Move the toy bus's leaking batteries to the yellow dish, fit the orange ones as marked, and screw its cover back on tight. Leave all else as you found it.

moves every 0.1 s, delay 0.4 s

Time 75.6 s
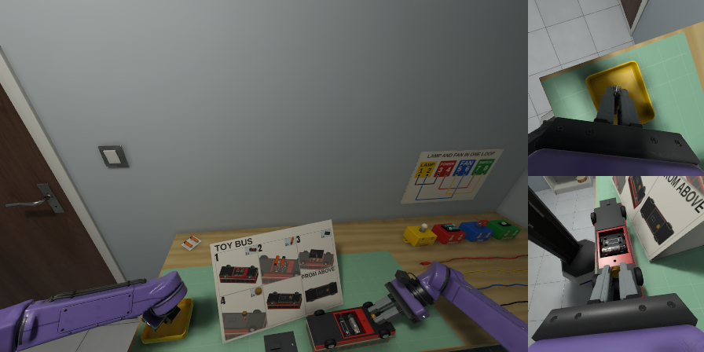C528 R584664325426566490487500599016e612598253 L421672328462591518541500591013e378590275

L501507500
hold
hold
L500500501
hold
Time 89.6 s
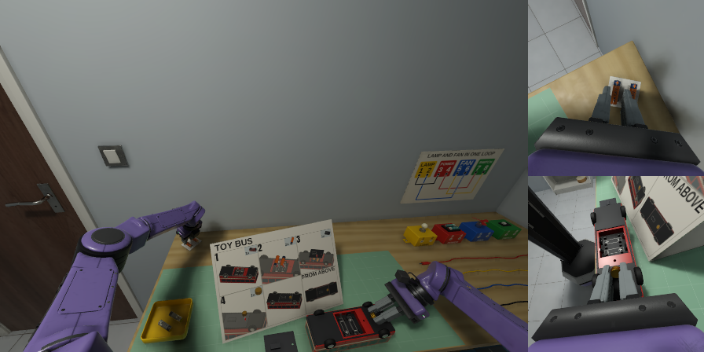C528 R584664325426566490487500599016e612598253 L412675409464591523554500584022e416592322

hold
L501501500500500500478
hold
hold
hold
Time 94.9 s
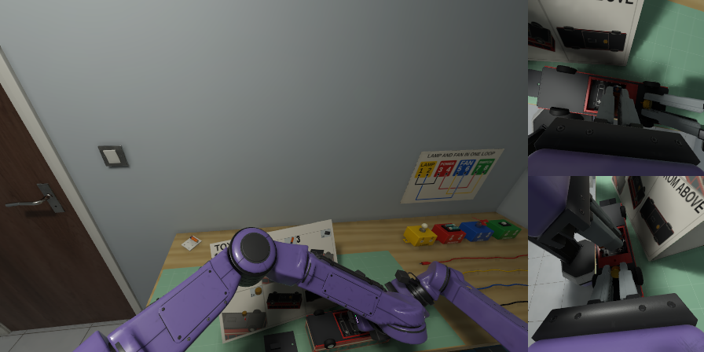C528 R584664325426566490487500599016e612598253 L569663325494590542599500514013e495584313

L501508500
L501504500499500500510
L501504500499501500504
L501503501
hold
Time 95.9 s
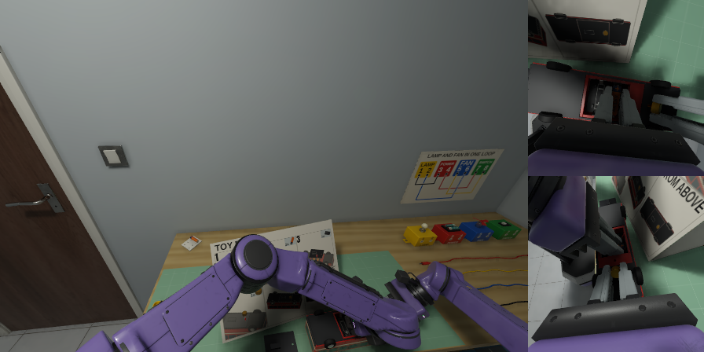C528 R584664325426566490487500599016e612598253 L569669325494591542599500513017e496588313

L493465506500499498500
L483452511499497496505
L470444518499496493500
L460443523498495492500
L453444527498494491500
L450446529498493490500
L449446529498493490500
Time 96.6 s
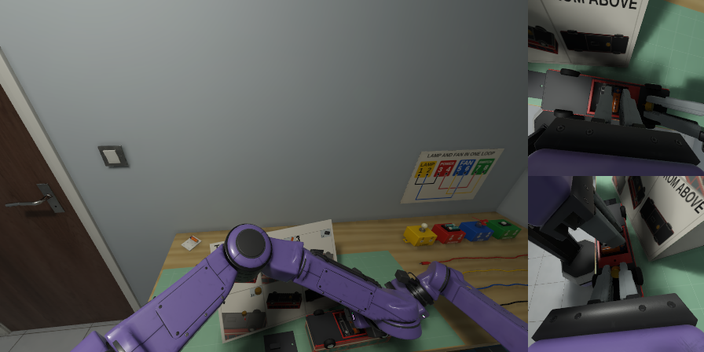C528 R583664325425566490487500599016e612598253 L565657327496591541599497515022e487578319

L448447529497492490500
L447449530497492491500
L445453532497491492500
L442459533497491492500
L439463535497490493500
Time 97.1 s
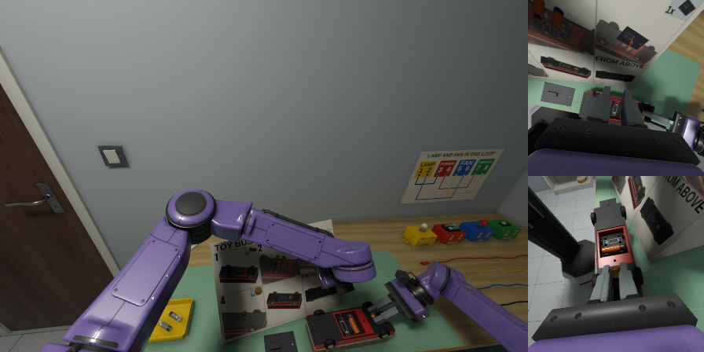C528 R584664325426566490487500599016e612598253 L545632338507592539596482524022e456566327

L436469536497490494500
L434475537497489495500
L432483538497489495500
L430491539498488496500
L429501540498488498500
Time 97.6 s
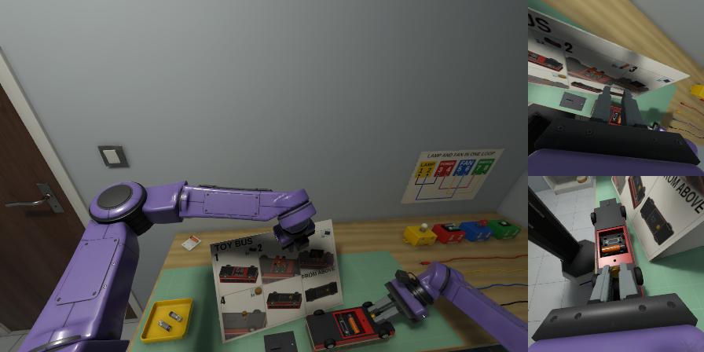C528 R584664325426566490487500599016e612598253 L519612352515592537588471537022e425564322

L429511539499488499500
L430519539499488500500
L431524539500488501500
L433529539500487503500
L436534538500487504500
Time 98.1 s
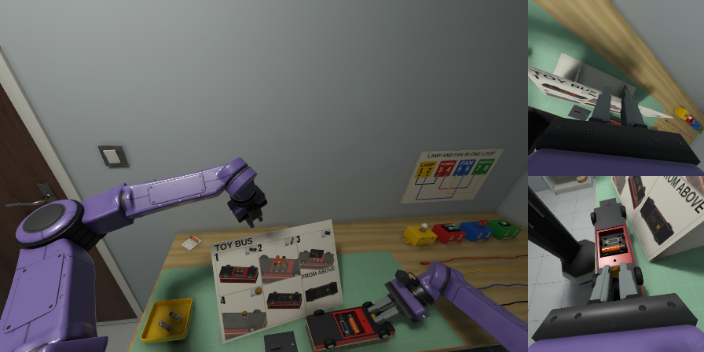C528 R584664325426566490486500599016e612598253 L486608370514592536578467554022e404570313

L439540538501488504500
L442546538501488505500
L445551537502488506500
L447553537502488506500
L448554536503489507500
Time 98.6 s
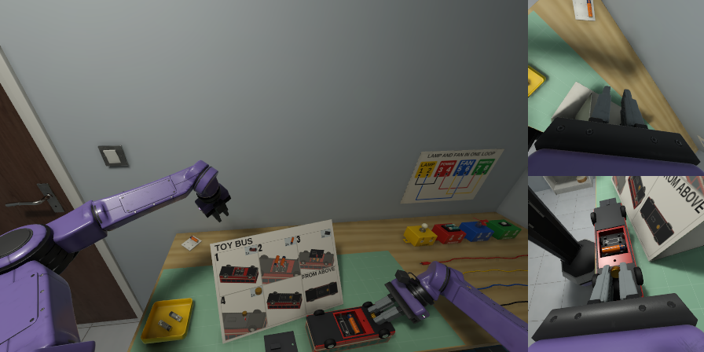C528 R584664325426566490486500599016e612598253 L459619385506592538568469566022e396578306

L449554536504489507500e509512511
L451556535504490507500
L454558532504491507500
L465556525504492506500
L477552516504494506500
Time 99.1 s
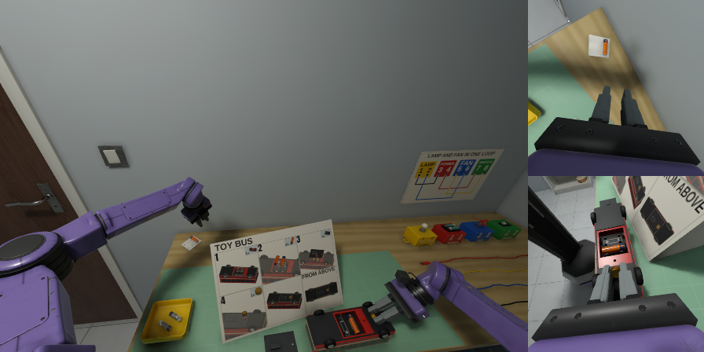C528 R584664325426566490486500599016e612598253 L433643403490591540557472577022e397581309

L489541509503496504500
L495529504
L499516502501499501500
hold
hold
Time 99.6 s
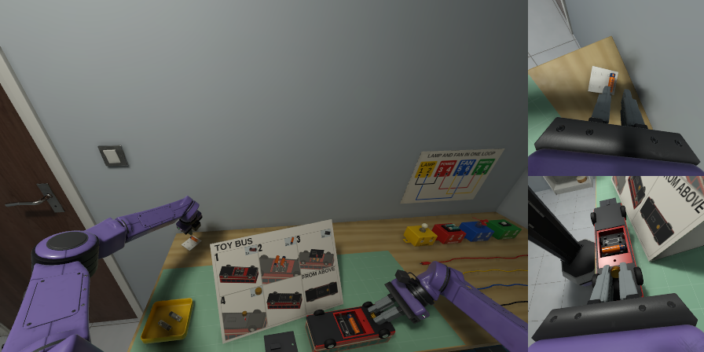C528 R584664325426566490486500599016e612598253 L418667412478588542550473582022e405588315

L501501500
hold
L500502501
L497506505
L494512509500502500500
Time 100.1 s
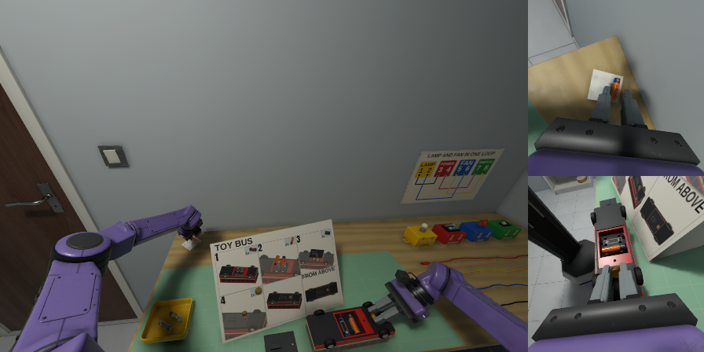C528 R584664325426566490487500599016e612598253 L418670413477587543550473582022e406589316

L493517512
L494520511500502500500
L498518509
L501515506
L502509503
hold
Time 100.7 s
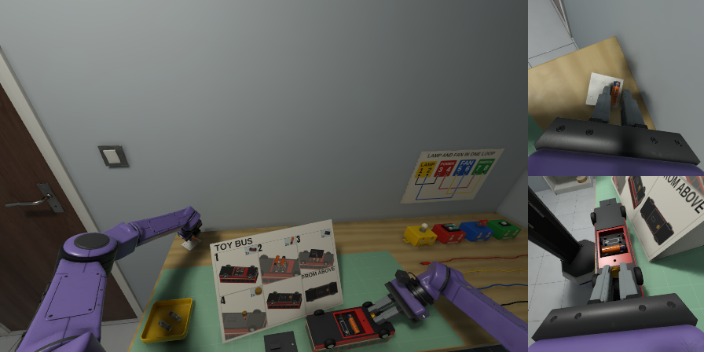C528 R584664325426566490487500599016e612598253 L416676416478587543551473581022e410592319

hold
L500502500500500500478
hold
L500502501
hold
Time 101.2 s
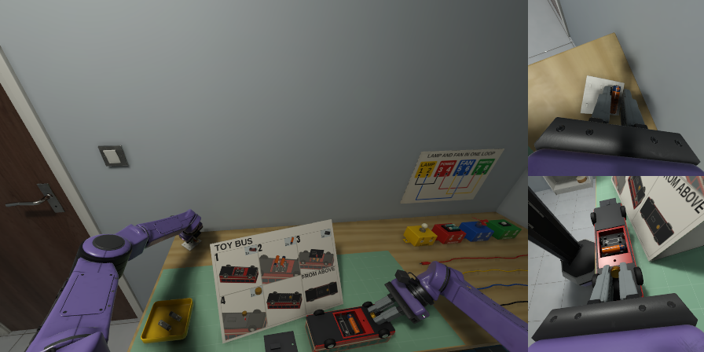C528 R583664325426566490487500599016e612598253 L416679418478587544552473581022e413594320

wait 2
L500492501500501501500
L501481501500503501500
L503460500499509502500
L509444497499517504500
L520435490498524506500
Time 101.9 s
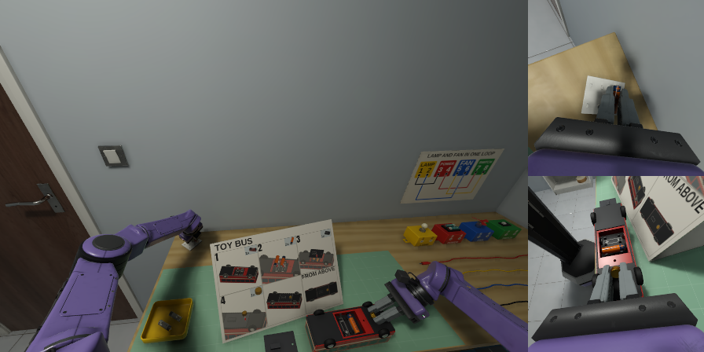C528 R584664325426566490487500599016e612598253 L416679417478587544552473581012e412594320

L532435483498529507500
L544441476498532509500
L552446471498535510500
L556451468497537511500
L557453467497538512500
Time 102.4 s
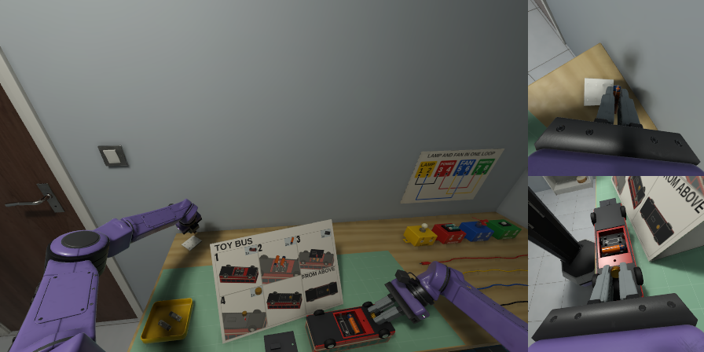C528 R584664325426566490487500599016e612598253 L420659415483586547570477568012e402584313

L557454467497539514500
L556455468498540515500
L555456468498540515500
L555458468497540515500e507490506
L555462467497541515500e511487509
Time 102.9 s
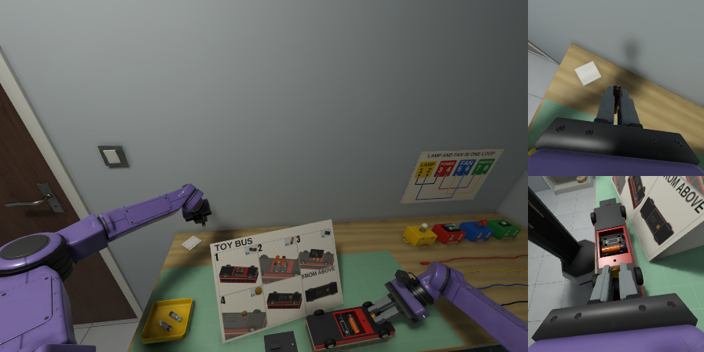C528 R584664325426566490487500599016e612598253 L442635402496586551597492521012e395580306

L555466466497541515500
L556471465497541515500
L557474464496541515500
L558480463495541514500
L558485463495541514500
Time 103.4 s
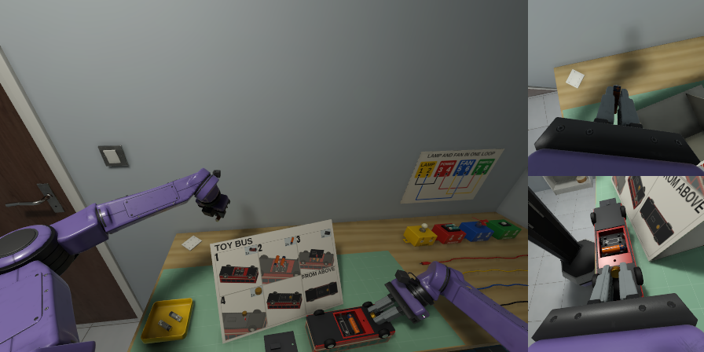C528 R584664325426566490487500599016e612598253 L466617387506588547591514461012e399574309

L558491462494541513500
L559498461494542512500
L558507462493542510500
L558517462492542509500
L555527464491542508500
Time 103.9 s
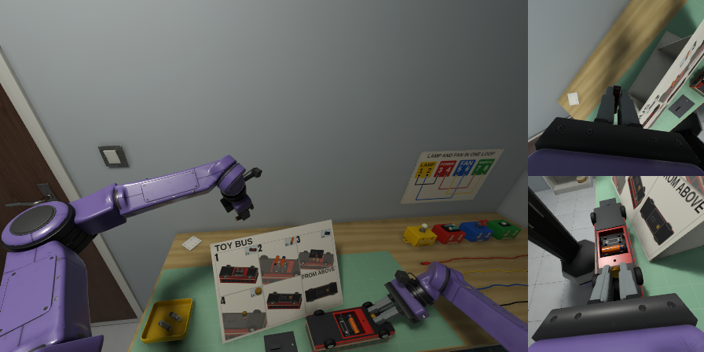C528 R584664325426566490487500599016e612598253 L493606369513593534540527412012e411564315

L553534464490542507500
L551541466490542505500
L550545466489542503500
L549548466488542501500
L550550465486541500500
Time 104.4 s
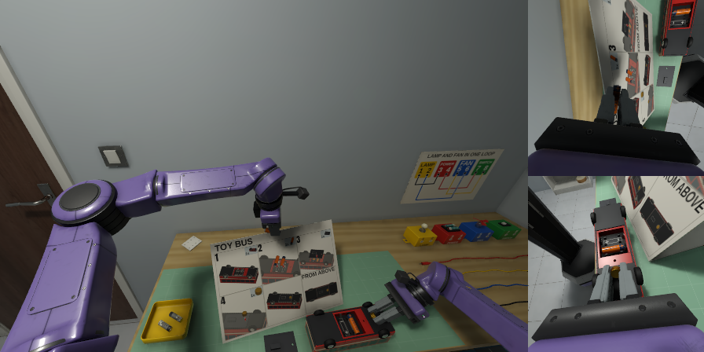C528 R584664325426566490487500599016e612598253 L518614352514598514476517405012e429560322

L551551464485540498500
L552552463485539496500
L552552463485536494500
L550552465485533493500
L544548469487527493500
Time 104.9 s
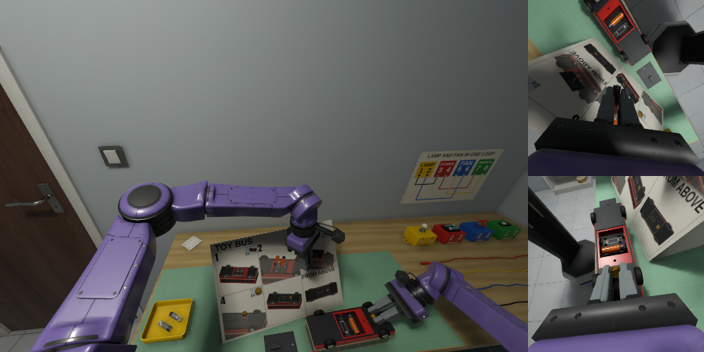C528 R584664325426566490487500599016e612598253 L537632338512599490427501432013e452569328

L537543474489522494500
L524533483493514496500
L514525491
L505515497499502499500
hold
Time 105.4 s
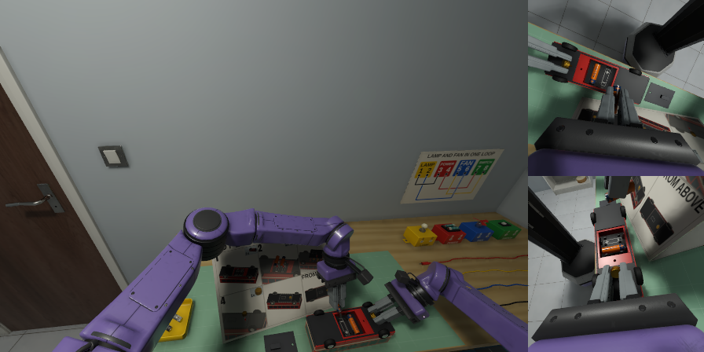C528 R583664325425566490487500599016e612598253 L559655322507592461402499480013e476586325

hold
L501501501
hold
L501502501
L501506501
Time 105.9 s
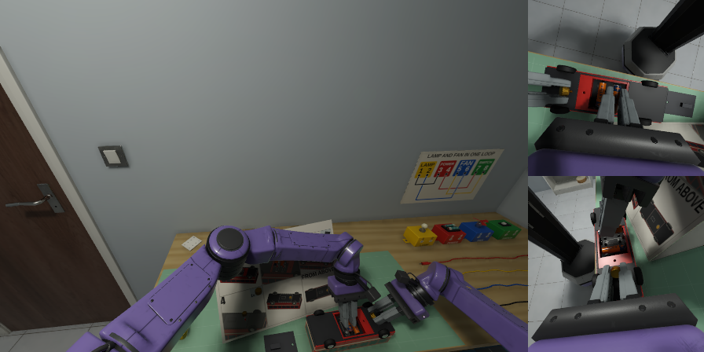C528 R584664325426566490487500599016e612598253 L563662320506591458401500486013e481590322

L501511501
L501514501
L501514501
L500514500
L500512501
L500509501
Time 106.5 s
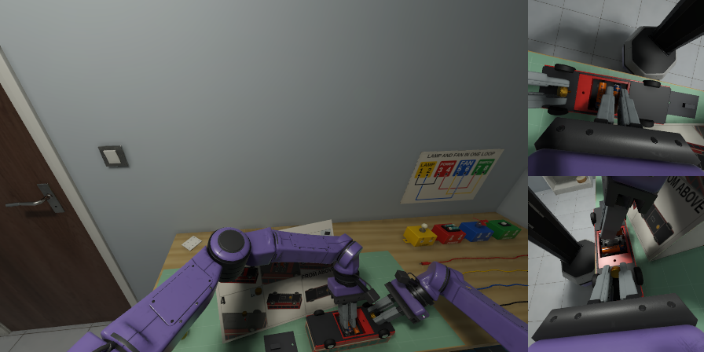C528 R583664325426566490487500599016e612598253 L563665320506591458401500486013e482592322

L501505501500500500510
L501504501500500500504
hold
hold
hold
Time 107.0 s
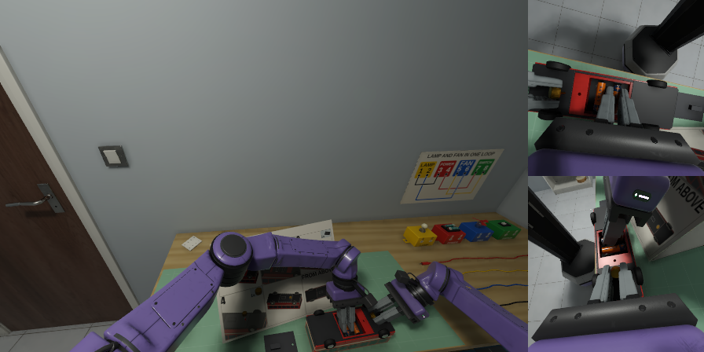C528 R584664325426566490487500599016e612598253 L563669320506591458401500486021e483594321

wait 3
L500492501
L499484501501499500500
L493475502506495500500
L484472501512489500510
L473476502519482498500
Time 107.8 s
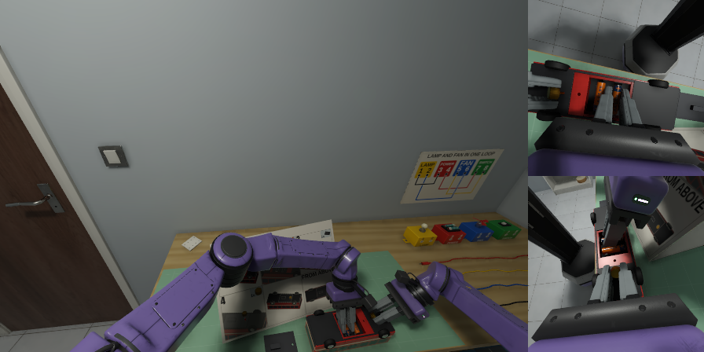C528 R584664325426566490487500599016e612598253 L563669319506591458401500486017e482594321

L466484501523476497500e442472517
Re501502498 L463491500523471495500e444475512
L463494499521468493500
L462497498518466490500
L462498498514465488500
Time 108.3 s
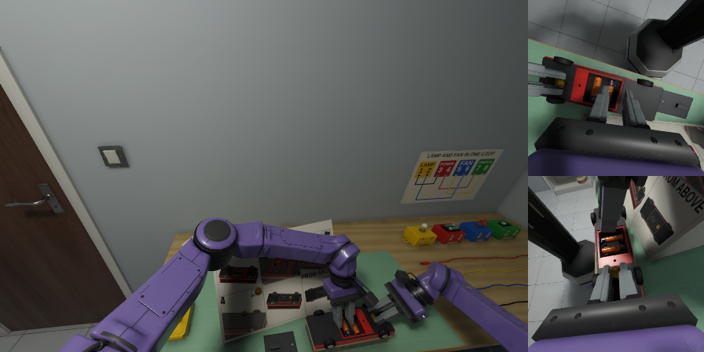C528 R583664325425566490487500599016e612598253 L556659320512596476404505471027e466583328

L460499496508464486500
L458500496502463485500
L456502494495462484500e443517493
L454504493489463484500e438522487
L455510493482464486500e437527481
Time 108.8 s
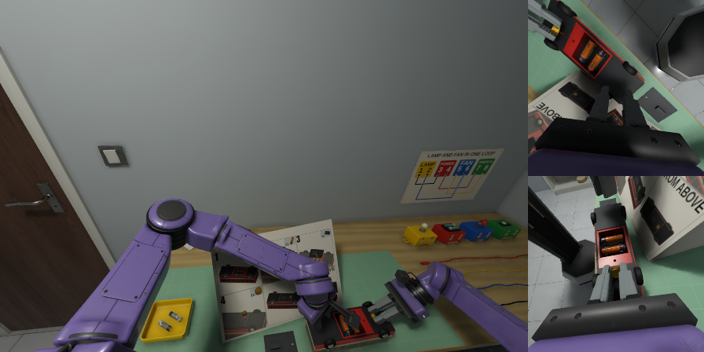C528 R583664325426566490487500599016e612598253 L539656320528595515432531434027e445576329

L458517494477467489500
L467528493474472492500
L478533492476478495500
L489532493482486497500
L496524496489492499500
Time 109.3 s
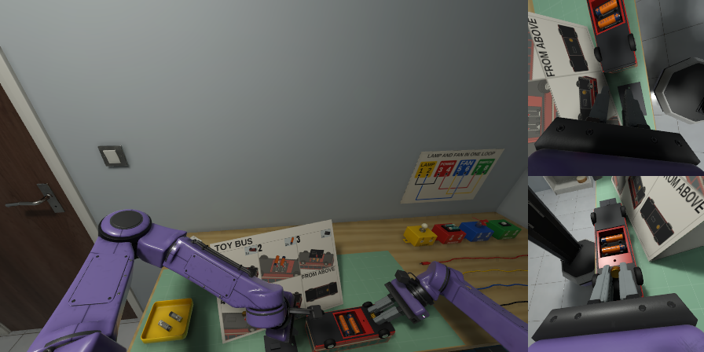C528 R584664325426566490486500599016e612598253 L519658317539590522486529405027e418585323

L499514499
hold
hold
hold
L501507501
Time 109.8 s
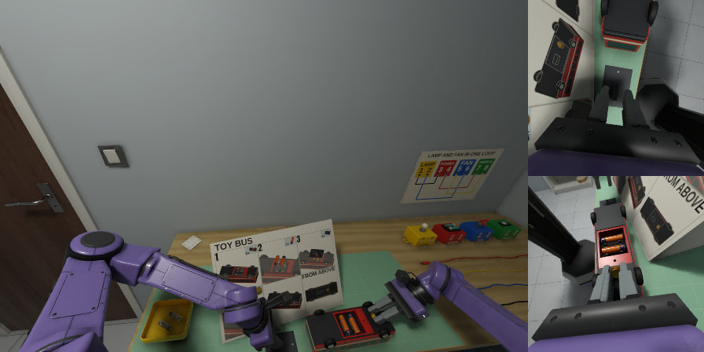C528 R584664325426566490486500599016e612598253 L511670314541591506514501401027e411591319

L501515501500501500500
L501522501
L501523501500501501500
L501520500
L501515501
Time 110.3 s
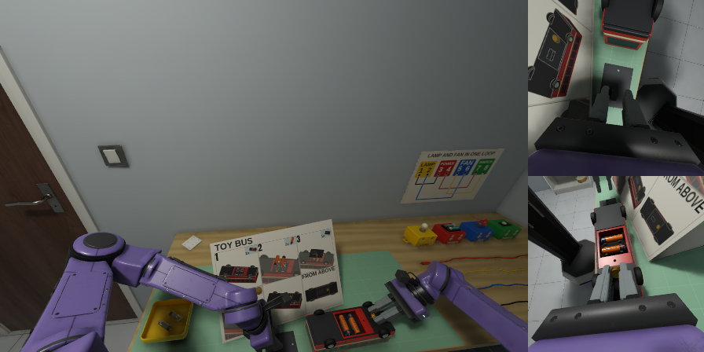C528 R584664325426566490487500599016e612598253 L511674314541591506513500401027e411592319

hold
L500504501
hold
L500501500500500500474
hold
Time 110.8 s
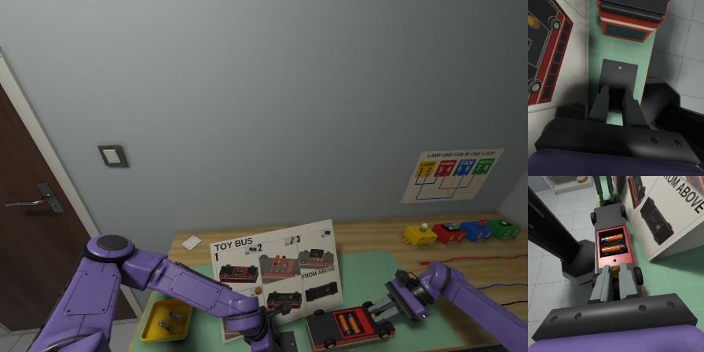C528 R584664325426566490487500599016e612598253 L512681314540591506513500401027e414595320

hold
hold
L501500501
hold
hold
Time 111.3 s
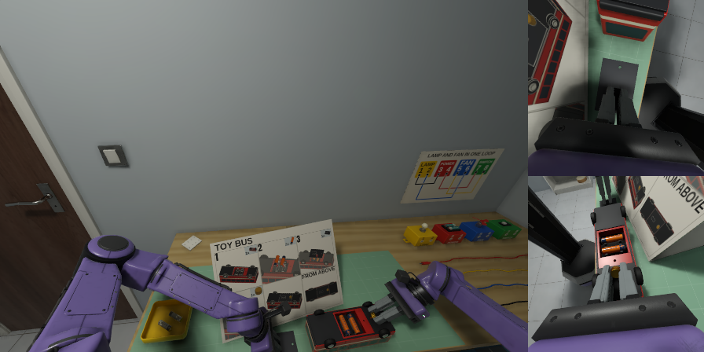C528 R584664325426566490487500599016e612598253 L511681314540591506513501401011e414595320

L500492501
L500482501
L501464501
L503450501500500500500
L514443503501500499500e499482500
L529447505501500499500e516483510
L548463508502500499500e541488521
L563479510502500499500e560492527
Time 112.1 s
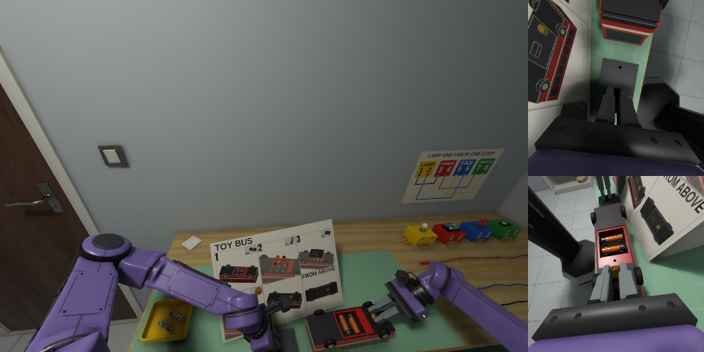C528 R584664325426566490487500599016e612598253 L512670314540591506513501401011e411591319

L572492511502500498500e569498525
L575497512502500498500e572502518
L574501512502500498500e570506510
L571504511502500498500
L562508510502499498500
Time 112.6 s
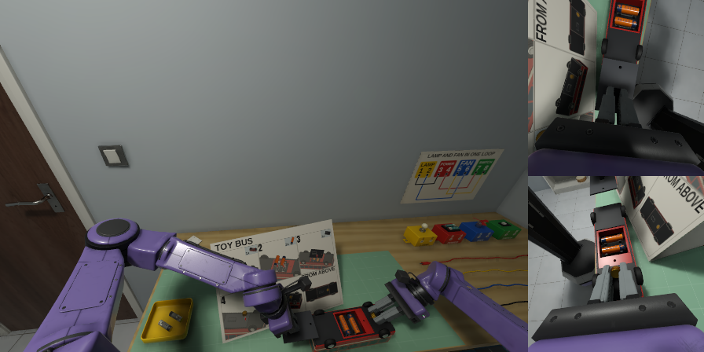C528 R584664325426566490487500599016e612598253 L529655317541591508513503401011e429585327

L551511508502499498500
L532514506
L516515504
L505512503
hold
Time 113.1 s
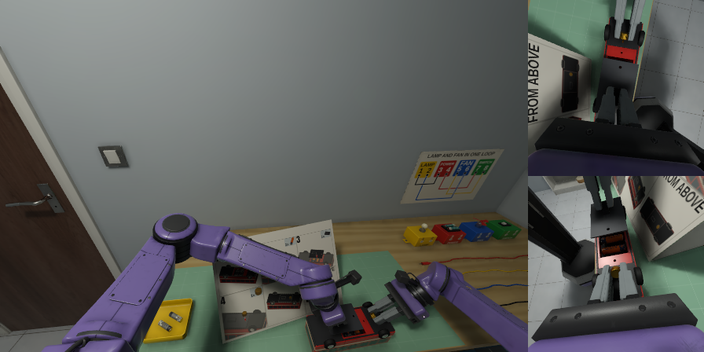C528 R583664325425566490487500599016e612598253 L561657321543590511513505401011e457589330

hold
hold
L500505500
L499508500500501499500
L500510500
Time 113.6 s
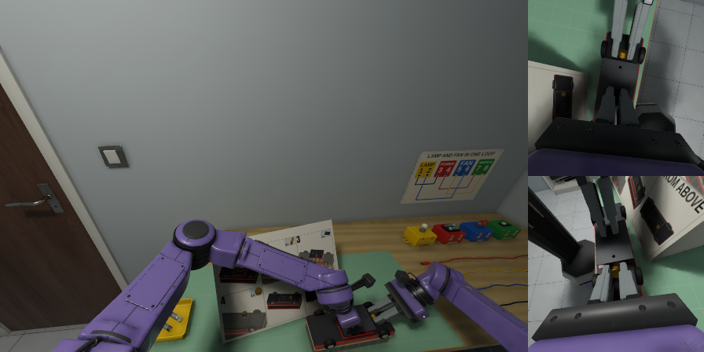C528 R584664325426566490487500599016e612598253 L565661322544589511514506401011e461591329

L500508501
L500505500
hold
L499501499
L499501499499500501500
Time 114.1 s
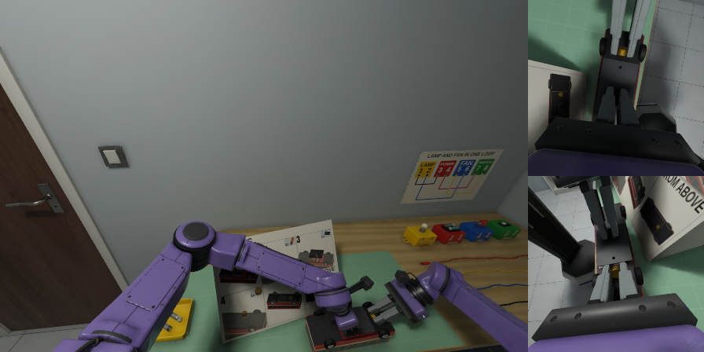C528 R584664325426566490487500599016e612598253 L565664322545589511513506401011e461593329

L499502499498500502500
L500503500496500503500
L500503500495500503500
L500504500495500503500
L500507500
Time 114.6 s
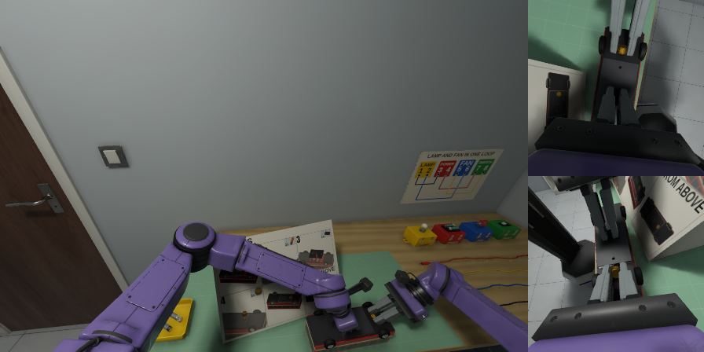C528 R583664325425566490487500599016e612598253 L565664322544589511513505401011e461593329

L500511500498500502500
L500514500
L500517500
L500517500
hold
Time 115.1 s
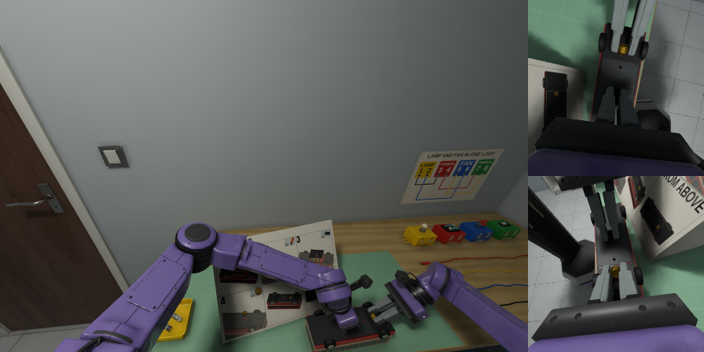C528 R584664325426566490487500599016e612598253 L565665322542591506513500401011e462594329

hold
L500511501
L500506500
L500502500
L500500500
L500499500
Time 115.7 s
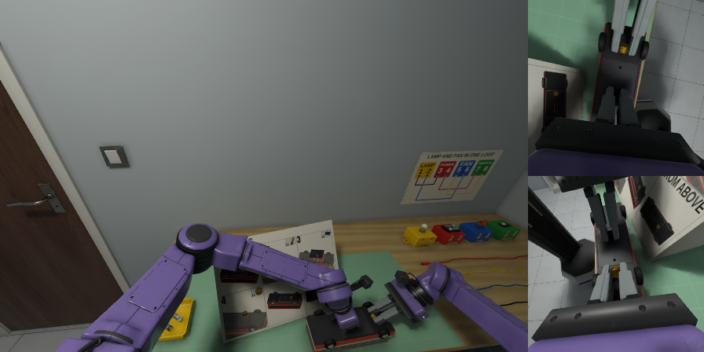C528 R584664325426567491487499599016e612598254 L566665322541591506513501401011e463594329

hold
hold
L500500500
L500501500500500501515
hold
hold
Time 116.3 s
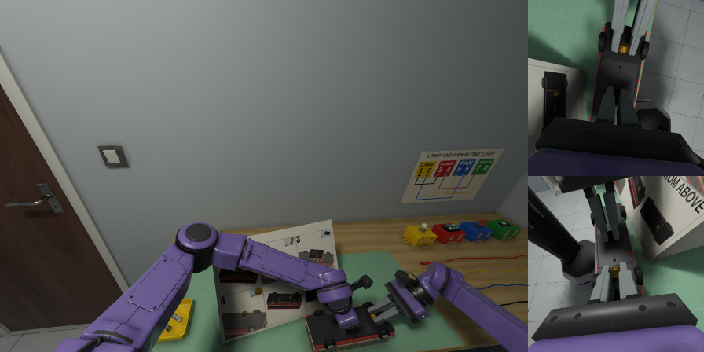C528 R583664325425566490487500599016e612598253 L565665322541591506514500401011e462593328

hold
R501505499 L501500501
R501499499501499498500 L499494501499500499500
R501493499504497495500 L495487500500500497500
R499488499511490488500 L479484498501500489500
R496486499519481480500 L463486495503500481500
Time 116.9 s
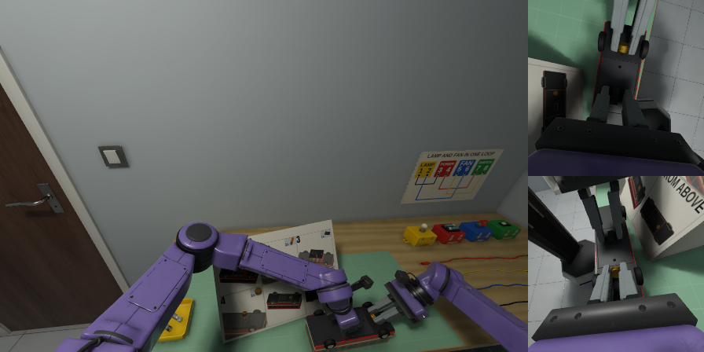C528 R583664325426566490487500599016e612598253 L565665322540591506514501401026e462593328

R491491498524473473500 L453491493503500476500
R489495499524468470500 L455495493503500476500
R489499499522465468500 L467501495502500482500
R491501499518464469500 L481505496501500489500
R491502499513467472500 L492506498500500495500
